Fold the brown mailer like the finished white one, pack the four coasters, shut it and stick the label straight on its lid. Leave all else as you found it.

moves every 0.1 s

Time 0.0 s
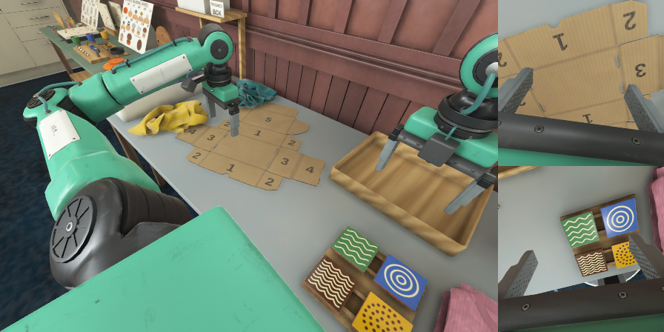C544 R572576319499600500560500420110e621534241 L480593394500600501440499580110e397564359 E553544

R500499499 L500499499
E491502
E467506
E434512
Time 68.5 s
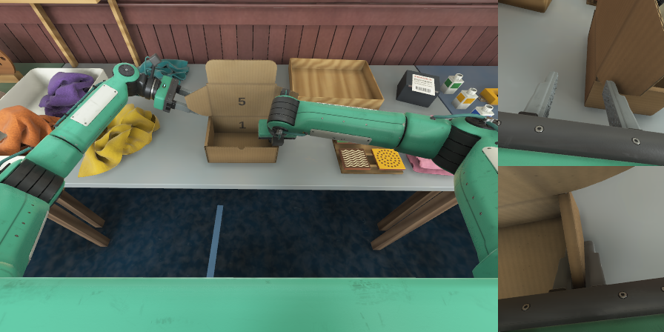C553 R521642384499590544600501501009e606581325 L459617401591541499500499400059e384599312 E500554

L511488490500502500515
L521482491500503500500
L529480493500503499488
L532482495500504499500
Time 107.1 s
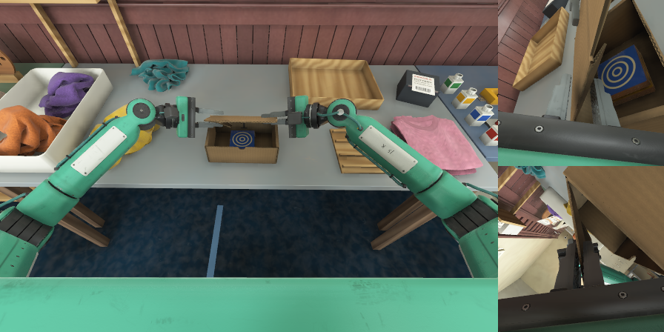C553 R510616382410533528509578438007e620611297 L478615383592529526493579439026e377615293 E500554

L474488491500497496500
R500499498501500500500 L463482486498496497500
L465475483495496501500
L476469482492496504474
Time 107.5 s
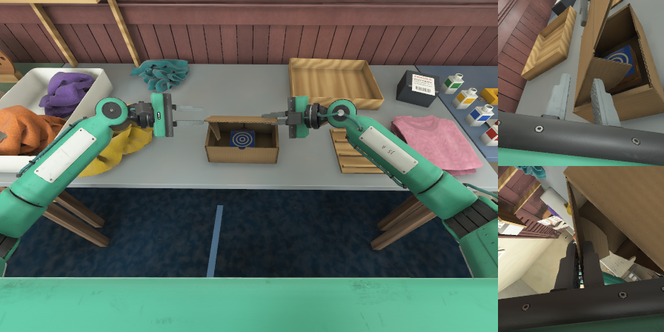C553 R510616382410533529509578439007e620612297 L463606377591530530497576435026e367610284 E500554

L489465480492495505500
L503465479491495505500
L517470478490496505500
L528481479490496505500
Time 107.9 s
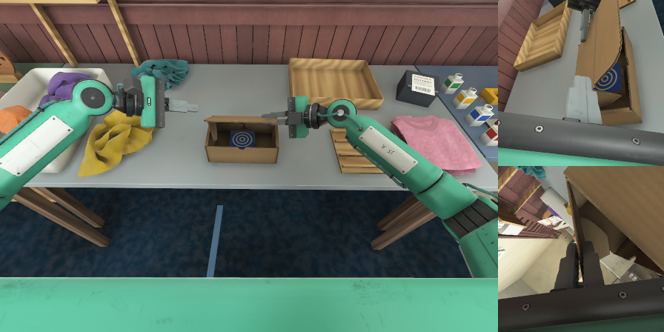C553 R510616382410533529509578438007e620612297 L467593368585541532497565424000e358597285 E500554

L537495481491496504500
L533510480493498503500
R500499499 L518524477495499501500
L506534480497500500500e497509488
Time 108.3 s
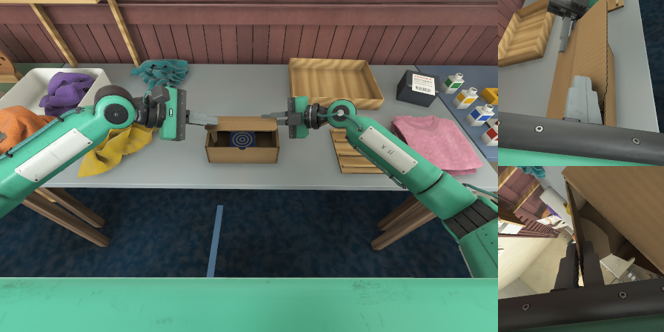C553 R510617382410533528510579440007e620612297 L477599360583547531498558418000e361597290 E500554

L503539490498501500500
L504537500497501500500
L504531507495500500500
L502524514496500501500
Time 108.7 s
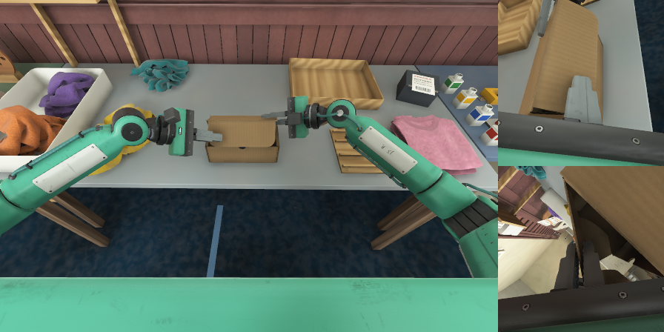C553 R510616382410533529510579439007e620611297 L479613361583548528498554416000e362602287 E500554

L502518517498500501500
L501513513
hold
hold
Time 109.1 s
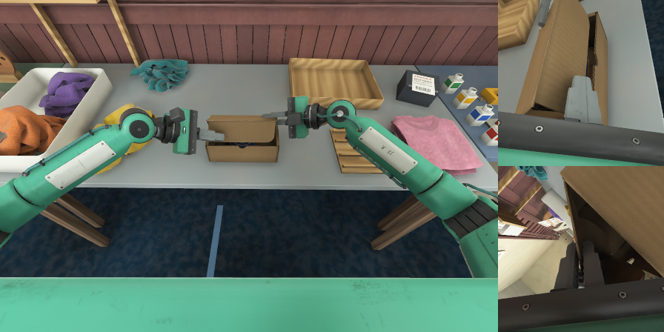C553 R510616382411534530509579440007e620611297 L479617365583548527497553415000e365604289 E500554

L500503502
hold
R499498497499498501500 L500504502499499501500
R499498497500498501500 L501506502497498501500
R499499496502498501500 L502507501496498500500
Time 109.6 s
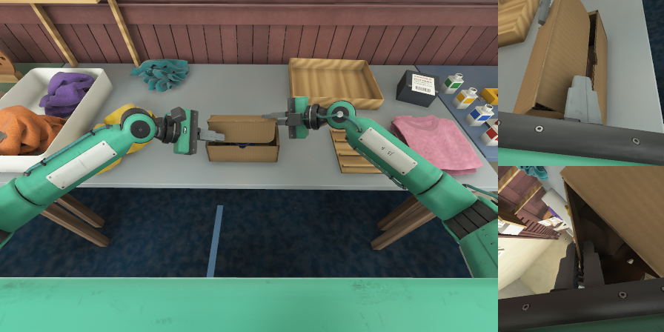C553 R510617382411533531510581441007e620612297 L480617365583549527498551414000e365604290 E500554

R499501495505498501500 L501507500
R499503494509498501500 L501506498
R499506493513499501500 L501505497
R498506493512499500500 L500494495497499502500
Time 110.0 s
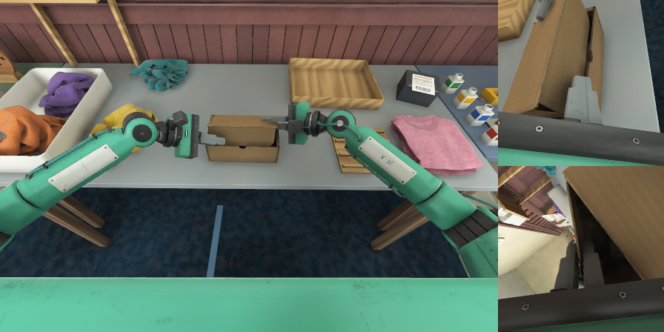C553 R510619381411527536509589454007e620615293 L480620363582551527498549413000e365605289 E500554

R498504495507499499500 L499476492491498504500
L500468500486497505500
L502473515483498506500
L504487527482499507500
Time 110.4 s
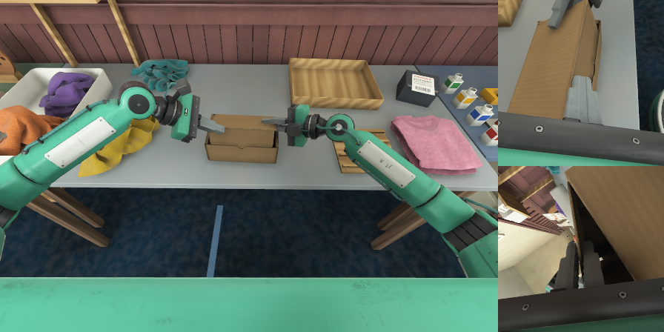C553 R510619381411526537508590457007e620617292 L480609367576562516498528404000e368599298 E500554

L505504533484499506500
R497500495502496501511 L504511528489498504500
R495499495503495503500 L504509515
R509496496503498505500
